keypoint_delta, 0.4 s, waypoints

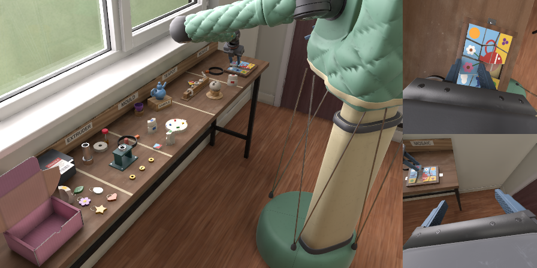R 667 694 2071, -59 59 55, 52 -25 82, 110. L 238 874 2027, 19 92 35, 88 0 -47, 40. Base. Camera 927, 2 57 82, 100 -4 0

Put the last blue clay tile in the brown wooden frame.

R500500500500500500500500500 L499504502499498501510498501 B500500500
